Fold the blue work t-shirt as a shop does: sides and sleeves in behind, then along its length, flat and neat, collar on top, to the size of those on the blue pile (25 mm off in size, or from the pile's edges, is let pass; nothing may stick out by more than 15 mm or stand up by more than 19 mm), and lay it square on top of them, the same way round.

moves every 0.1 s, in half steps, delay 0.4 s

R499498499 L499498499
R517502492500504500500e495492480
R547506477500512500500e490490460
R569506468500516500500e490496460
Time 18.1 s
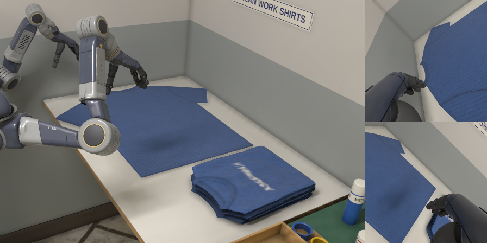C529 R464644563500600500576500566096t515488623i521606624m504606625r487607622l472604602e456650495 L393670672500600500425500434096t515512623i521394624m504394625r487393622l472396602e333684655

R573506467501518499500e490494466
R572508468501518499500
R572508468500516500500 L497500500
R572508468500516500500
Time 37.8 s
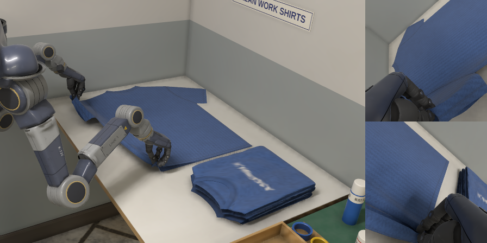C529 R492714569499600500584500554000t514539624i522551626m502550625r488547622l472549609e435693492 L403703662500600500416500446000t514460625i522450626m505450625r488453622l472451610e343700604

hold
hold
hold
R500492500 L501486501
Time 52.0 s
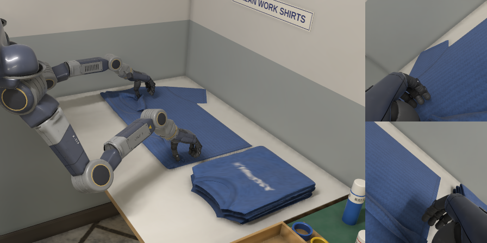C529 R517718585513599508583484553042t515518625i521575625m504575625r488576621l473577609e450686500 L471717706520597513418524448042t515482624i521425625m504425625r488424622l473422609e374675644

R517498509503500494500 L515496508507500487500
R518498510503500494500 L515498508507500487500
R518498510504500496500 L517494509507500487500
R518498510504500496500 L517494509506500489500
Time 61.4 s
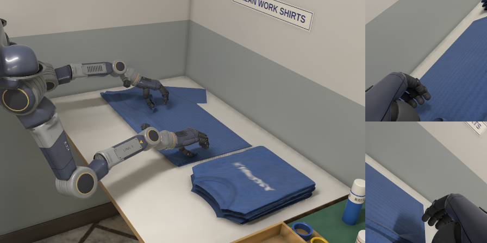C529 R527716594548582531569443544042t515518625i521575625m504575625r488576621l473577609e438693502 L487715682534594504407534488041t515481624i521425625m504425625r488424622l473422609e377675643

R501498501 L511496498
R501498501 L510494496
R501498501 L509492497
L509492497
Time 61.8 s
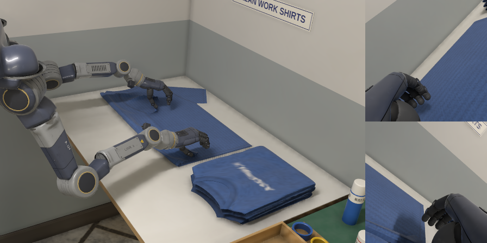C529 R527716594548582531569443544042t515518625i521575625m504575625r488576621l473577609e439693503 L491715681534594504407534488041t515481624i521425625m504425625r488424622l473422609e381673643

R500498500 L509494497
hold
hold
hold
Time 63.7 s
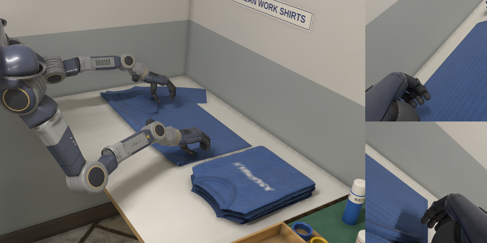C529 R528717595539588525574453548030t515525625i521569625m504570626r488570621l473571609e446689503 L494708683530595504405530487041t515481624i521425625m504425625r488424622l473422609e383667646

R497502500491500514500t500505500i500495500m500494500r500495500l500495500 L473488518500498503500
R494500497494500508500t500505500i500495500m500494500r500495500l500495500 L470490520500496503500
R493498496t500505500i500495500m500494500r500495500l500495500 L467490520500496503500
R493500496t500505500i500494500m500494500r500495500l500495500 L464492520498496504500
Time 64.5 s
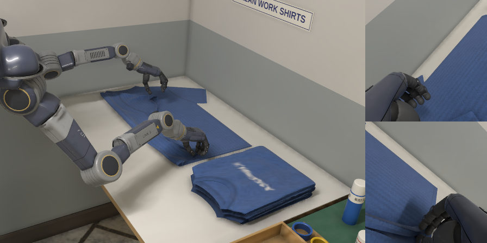C529 R526719594522597514581474552005t515537625i521557626m504556626r488557622l472559609e455682504 L483703690522597504404522483041t515481624i521425625m504425625r488424622l473422609e377666650

Rt501513496i499492497m500495497r500496500 L468496519
Rt503529488i498485494m501491495 L471496516500498503500
Rt505541478i497477489m501487493 L477498513
Rt507544476i498475488m502486493 L487498507
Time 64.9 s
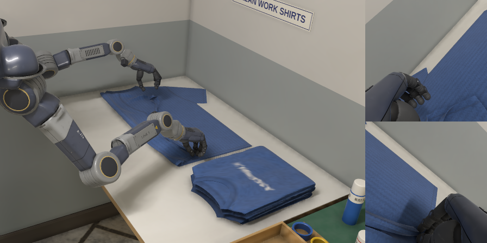C529 R526719593522597514581474552000t515537626i521552626m504551627r488551622l472553609e454683504 L475702695519598504404520481041t515481624i521425625m504425625r488424622l473422609e373667652

Rt507544476
Rm499486492
Rt506534480
Rt507531481
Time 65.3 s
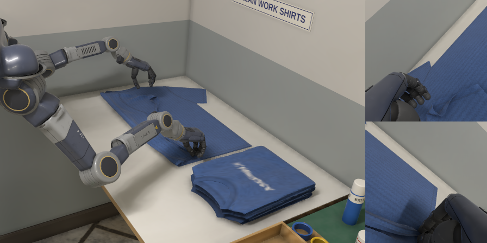C529 R526719593522597514581474552000t513538626i518551626m505550626r488547622l472549609e454683504 L469701699518598503404518479041t515481624i521425625m504425625r488424622l473422609e370667653

hold
hold
R499492499
R497484497t505521488i497488494m501496497r499505501l499504501
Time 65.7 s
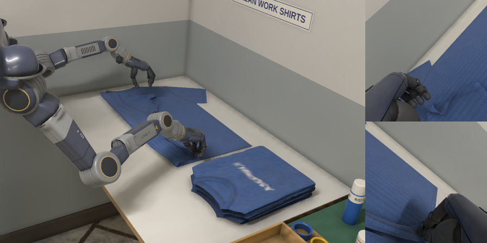C529 R526719593522597514581474552000t514550622i522547625m504546625r488547622l472549609e454683504 L469701699517598503404518479041t515481624i521425625m504425625r488424622l473422609e370667653

R499480496t502495499i499505500m500511501r499517501l498515502
R497478494t501474503i498524501m499522501r499526500l499523501
R497474494t500468503i497522501m500522501r500520500l501521500e511490495
R496474496t501470504i500518501r501510499l502512499
R496474493t500485501i499510500m500511500r501506499l502507498
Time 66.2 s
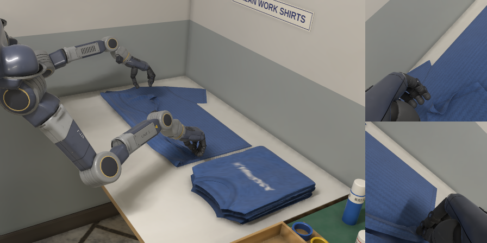C529 R526718593522597514581474552000t514551622i523547625m504547625r488548622l472550609e454682504 L469701699517598503404518479041t515481624i521425625m504425625r488424622l473422609e370667653

R496476490t500495500l501504499
R498476486
R496478484
R496480481
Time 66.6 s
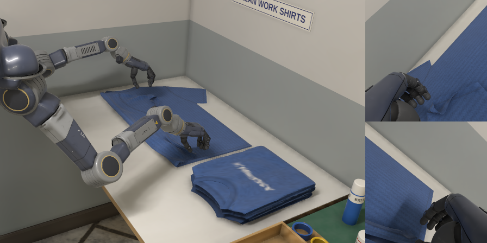C529 R525713593522597514581474552030t515524624i522569626m504569626r487572622l472573611e456681502 L469701699517598503404518479041t515481624i521425625m504425625r488424622l473422609e370667653

R496482481
R498486483
R498488486
R499492490
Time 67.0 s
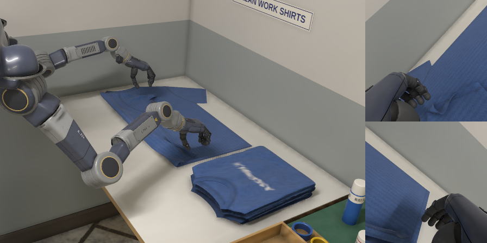C529 R525708590522597514581474552041t515519624i521574626m504575626r488576621l472577610e456681501 L469701699517598503404518479041t515481624i521425625m504425625r488424622l473422609e370667653

hold
hold
hold
R496500498 L496498498
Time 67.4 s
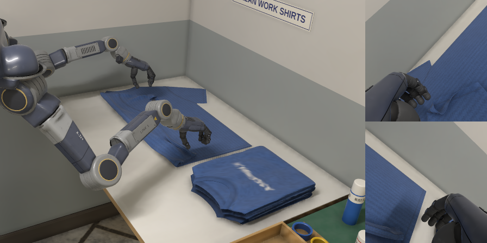C529 R525705587522597514581474552041t515519624i521575626m504575626r488576621l472577610e455681498 L469701699517598503404518479041t515481624i521425625m504425625r488424622l473422609e370667653

R494500497 L494498497 B501500500
R493498496 L493498496 B503500500
R492498494 L490498493 B505500500
R490500493 L489500491 B506500500
R486500491 L486500491 B507500500
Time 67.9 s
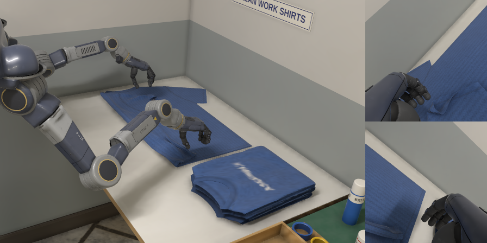C529 R524704586522597514581474552041t515519624i521575626m504575626r488576621l472577610e455681498 L469701699517598503404518479041t515481624i521425625m504425625r488424622l473422609e370667653

R482498490 L483498491 B508500500
R481498488 L481498488e482506501 B510500499
R481500488 L479498487 B511500499
R479500487 L478498485 B512500500
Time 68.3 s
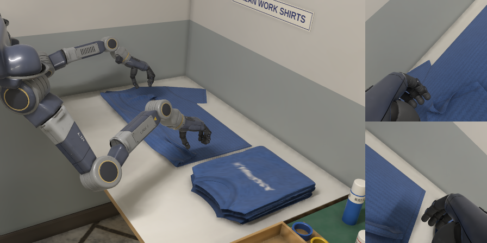C529 R525704586522597514581474552041t515519624i521575626m504575626r488576621l472577610e456682498 L469701699517598504404518479041t515481624i521425625m504425625r488424622l473422609e369669654

R476500487e488506487 L476500484 B513500500
R474498484 L474498484 B514500500
R474500484 L472500482 B514500500
R472500482 L471500484 B515500499
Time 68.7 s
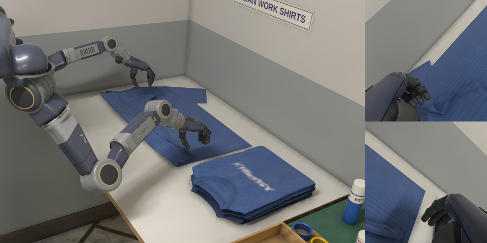C529 R524705586522597514581474552041t515519624i521575626m504575626r488576621l472577610e456684498 L469701699518598504404518479041t515481624i521425625m504425625r488424622l473422609e369671656

R471500481 L471498484 B516500499
R472498482 L471498481 B516500500
R472500482 L469500482 B516500500
R468500481 L468498481500498500500 B517500499
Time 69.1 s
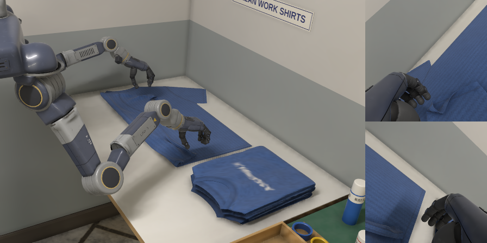C529 R524704586522597514581474552041t515519624i521575626m504575626r488576621l472577610e457687499 L468702699518598504404518479041t515481624i521425625m504425625r488424622l473422609e368675657

R468498481 L468498481 B517500499
R469498482 L469498482 B516500500
R471500484e473510492 L469498482 B516500500
R471500484500498500500 L471498481 B516500500
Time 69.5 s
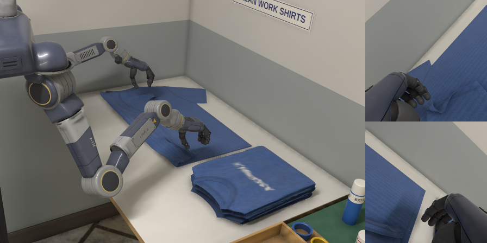C529 R524704586522596514582474552041t515519624i521575626m504575626r488576621l472577610e456690500 L468701699518598504404518479041t515481624i521425625m504425625r488424622l473422609e369679657

R472500482 L472500482e479508489 B516500500
R474500484 L474500484 B515500499
R474498484 L474498484 B514500499
R476498484 L475498485 B513500500
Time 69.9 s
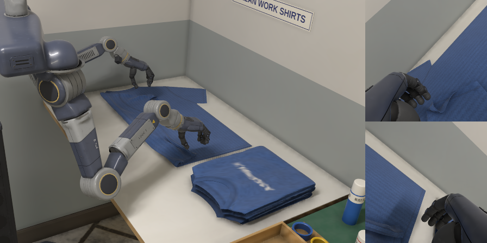C529 R524704586523596514581474552041t515519624i521575626m504575626r488576621l472577610e455693503 L468701699518598504404518478041t515481624i521425625m504425625r488424622l473422609e371683657

R478500485 L476498487 B512500500
R479500487 L479498487 B511500500
R481500488 L481498488 B510500500
R483500488 L483500488 B509500500
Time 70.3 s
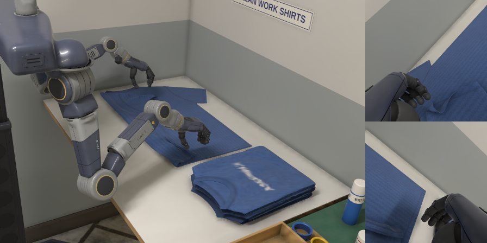C529 R524704586522596514581474552041t515519624i521575626m504575626r488576621l472577610e452696506 L468701699518598504404518478041t515481624i521425625m504425625r488424622l473422609e372685657

R486498491 L486500491 B507500499
R487498493 L489498491 B506500500
R490500493 L490498493 B505500500
R492500494e496502498 L493498496 B503500500
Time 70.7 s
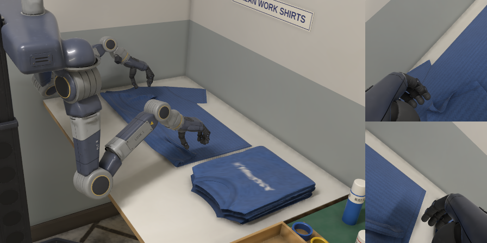C529 R524704586522596514581474552041t515519624i521575626m504575626r488576621l472577610e448698511 L468701699518598504404518478041t515481624i521425625m504425625r488424622l473422609e373687657

Re502500496 B502500500
L497498497
hold
hold
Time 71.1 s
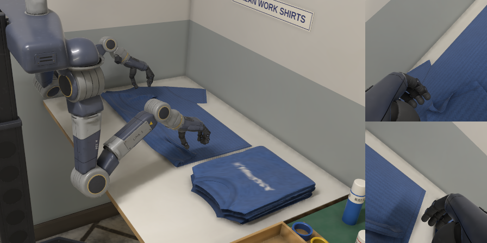C529 R524704586522596514581474552041t515519624i521575626m504575626r488576621l472577610e445699515 L468701699518598504404518479041t515481624i521425625m504425625r488424622l473422609e375689656

hold
R500502503498500504500 L504504502500500497500
R502504511496500507500 L511508506502500493500
R505506517493500510500 L518512508503500492500
R507506519493500513500 L518516508503500492500
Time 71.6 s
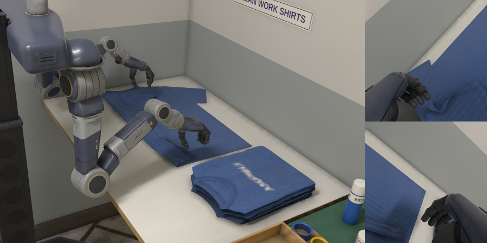C529 R524704586522597514581474552041t515519624i521575626m504575626r488576621l472577610e445700515 L468701699517598504404518479041t515481624i521425625m504425625r488424622l473422609e375689656

R508510520493500513500 L517520509503500489500
R507516519493500513500 L517520509502500487500
R504520519492500515500 L514522506502500487500
R504522516492500515500 L510526505503498489500
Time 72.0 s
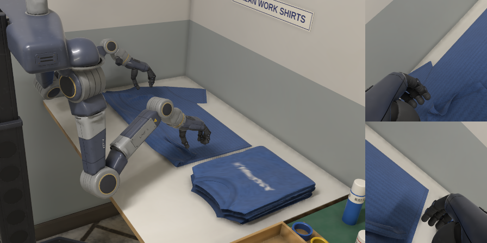C529 R524705588518598510582480553041t515519624i521575626m504575626r488576621l472577610e455698512 L470703700521598505405522479041t515481624i521425625m504425625r488424622l473422609e376690655

R502524511493500513500 L508528503503498492500
R501526507493500510500 L508526500
R500530506496500507500 L506526500
R498532504498500504500 L503526500501500499500
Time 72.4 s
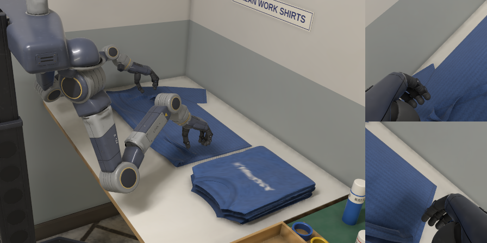C529 R525709593507600504584492554041t515519624i521575626m504575626r488576621l472577610e468693512 L475708703529595506407530479041t515481624i521425625m504425625r488424622l473422609e376691652

R497532503498500504500 L503522500
R499528501 L501516499
R500516500 L500510497
hold
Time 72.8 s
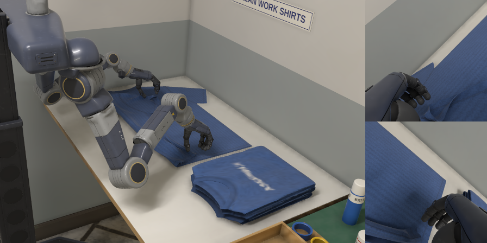C529 R526715595499600499584501554041t515519624i521575626m504575626r488576621l472577610e473692514 L477714703533594507408534479041t515481624i521425625m504425625r488424622l473422609e377693649

hold
Ri500501500
Lt501501500
Ri500501499m501500499
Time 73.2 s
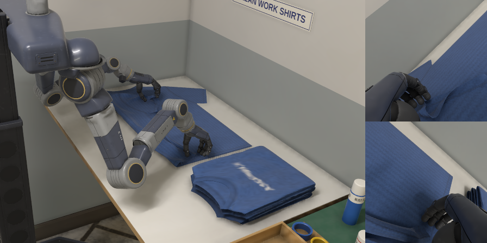C529 R526721596497600498584504554041t515519624i521574626m504575626r488576621l472577610e472692515 L477718704533594508408534479041t515481624i521425625m504425625r488424622l473422609e377694648

L500498500
Rt499500500
hold
Ri500500501m499500501
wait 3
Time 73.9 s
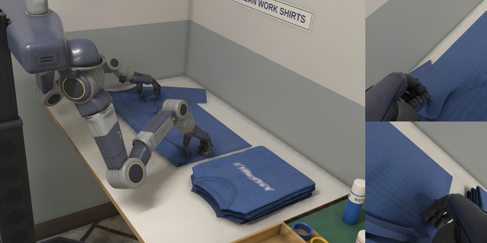C529 R526721596497600498584503554042t515519624i521575625m504575625r488576621l472577610e471692515 L477718704533594508408534479041t515482624i521425625m504425625r488424622l473422609e377694648

Rt500505500i500494500m500494500r500495500l500496500 L506500500
L511500503
R499500499t500505500i500494500m500494500 L514498503
Rt500505500i500493500m500494500r500495500l500496500 L515498505
Ri500493500m500494500l500496500 L518498505
Rt500505500i500493500m500494500r500496500l500496500 L520498506
Rt500505500i500493500m500494500r500496500l500495500 L520496506t499500500
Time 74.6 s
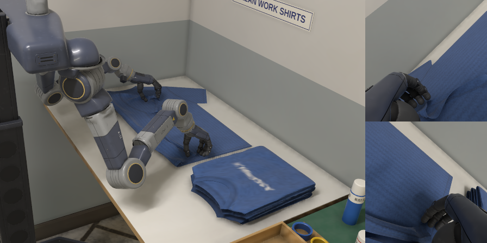C529 R526721596497600498584503554035t515521624i521571626m504571626r488572621l472574610e471692515 L479718704533594508408534479042t515482624i521425625m504425625r488424622l473422609e378693649

Rt500505500i500493500m500494500r500496500l500495500 L520492506
Rt500506499i500492499m500494499r500496500l500494500 L521490508t499499500
Rt500506499i500492499m500494499r500496500l500494500 L521492508
Rt500506499i500492499m500494499r500496500l500494500 L521490508
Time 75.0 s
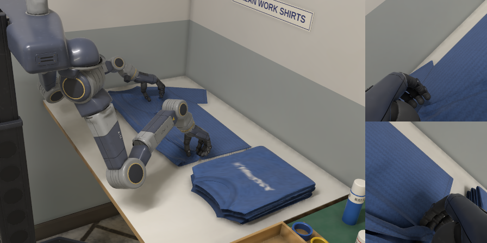C529 R525721596497600498584503554024t515525625i521564626m504564626r488567621l472570610e471692515 L483718705533594508408534479042t516482624i521425625m504425625r488424622l473422609e380691653

Rt500505500m500495500r500495500l500494500 L522488506e513482526
Rt500505500i500494499m500495500r500495500l501494500 L525490506
Rt500506500i500494499m500495500r500495500l501494500 L524496508
Rm500494500r500495500l500494500 L524498508
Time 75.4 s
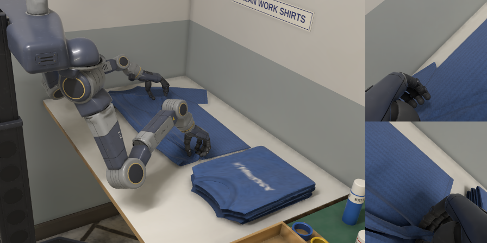C529 R525721596497600498584503554012t515530624i521556626m504557625r488563621l472563610e471692515 L487717708533594508408534479041t515482624i521425625m504425625r488424622l473422609e383689657

Rt500503499m501494499r500495500l500494500 L524496508
Rt502520494i498490496m501494497r500492500l500495499 L522498506
Rt504535486i497483492m501491494 L520498506
Rt506546478i497478489m501488493 L518498505
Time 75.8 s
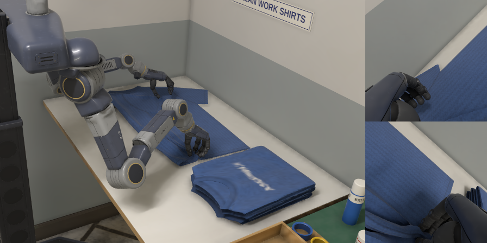C529 R525721596497600498584503554006t515531625i522552626m503553626r488557621l473556610e471692515 L493715709533594508408534479041t515481624i521425625m504425625r488424622l473422609e386686661

L518496505
L517492503
Ri496476488 L513488505
L511488503
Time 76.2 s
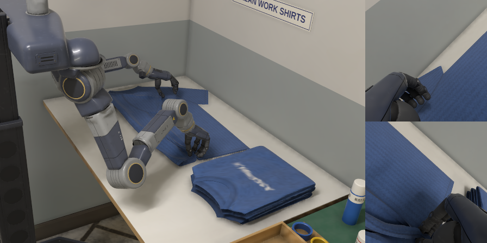C529 R526721596497600498584503554003t515531625i521549625m504550626r487549622l472549609e471692515 L498715711533594508408534479041t515481624i521425625m504425625r488424622l473422609e391683664

Rm501486493 L508490503
L504492502
Rt505544477
Rm502486492
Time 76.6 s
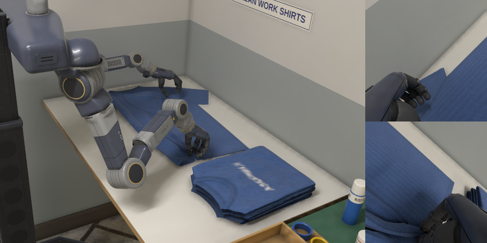C529 R525721596497600498584503554002t515533625i521550625m504551626r487548622l472549609e471692515 L502714713533594508408534479041t515481624i521425625m504425625r488424622l473422609e394681666

hold
hold
hold
hold
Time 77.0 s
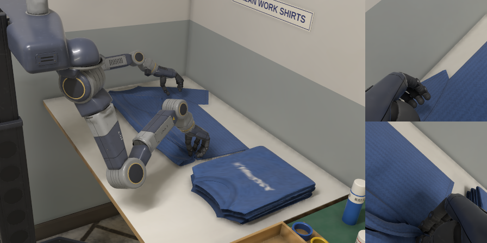C529 R525721596497600498584503554002t515533625i522549625m503550627r487548622l472549609e471692515 L503713714533594508408534479041t515481624i521425625m504425625r488424622l473422609e395680667

R497496497 L499492499499500501500
R497492497 L497486500498498504500
R497488497 L496480501500496506500
R497484497 L494478500500496506500
R497480497 L496474501498496507500
R497478497 L494474503498496507500
R496480496 L494474503498496507500
R496480496e516492496 L494474503498496507500
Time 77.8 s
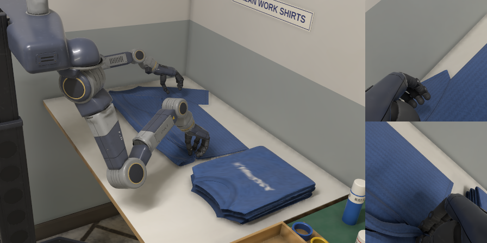C529 R525719595497600498584504554002t515533625i522549625m503550627r487548622l472549609e472692515 L503711714531595508408532477041t515481624i521425625m504425625r488424622l473422609e395679668

R497480497 L496474501498496507500
R499482496 L497478500498496507500
R497484497 L497480500498496504500
R497488497 L497482500498498504500
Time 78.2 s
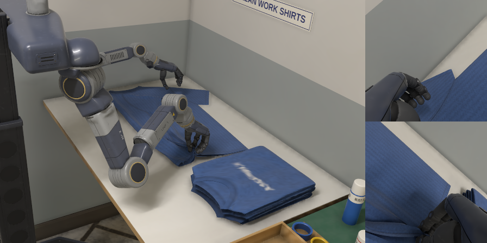C529 R525715595497600498584503554002t515533625i522549625m503550627r487548622l472549609e473692515 L501706715526596507407527474041t515481624i521425625m504425625r488424622l473422609e396676670

L497488500500498503500
R499496499
L497500497
hold
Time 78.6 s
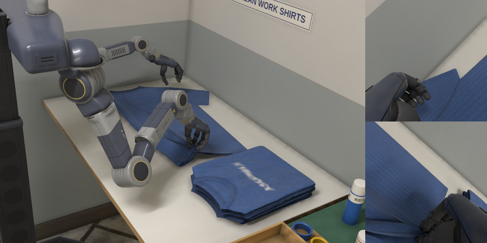C529 R525711595497600498584503554002t515533625i522549625m503550627r487548622l472549609e476690514 L501701715521598507407522471041t515481624i521425625m504425625r488424622l473422609e397674672

hold
hold
R499506499
R500512500
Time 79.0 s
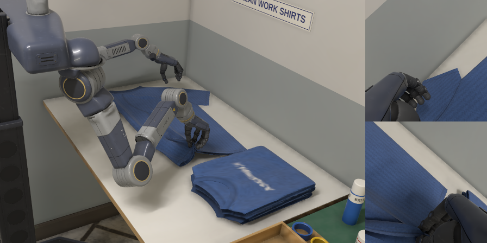C529 R524711595497600498584503554002t515533625i522549625m503550627r487548622l472549609e476690515 L500700715520598507407521470041t515481624i521425625m504425625r488424622l473422609e398673673

R500516500
R500520500
R500522500
R503522500
R503520500
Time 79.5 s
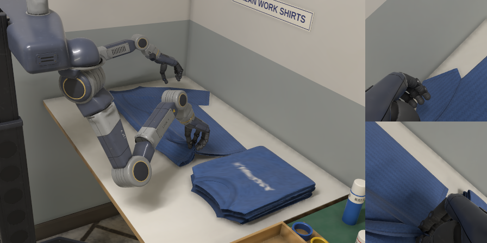C529 R525712595497600498584503554002t515533625i522549625m503550627r487548622l472549609e475690515 L500700715520598507407521470041t515481624i521425625m504425625r488424622l473422609e397673673

R500518500
R500518500
R500514500
R499508499
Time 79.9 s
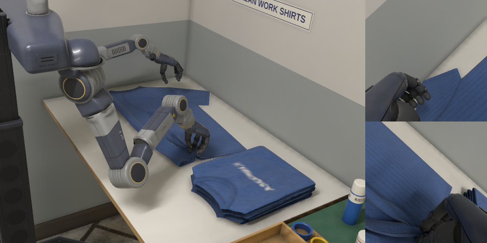C529 R525717595497600498584503554002t515533625i522549625m503550627r488548622l472549609e473692515 L500700715520598507407521470041t515481624i521425625m504425625r488424622l473422609e397673673

hold
hold
Rt505543478i496478489m502487493l500501501
Rt503528488i498491496m501499497r499509501l497509502
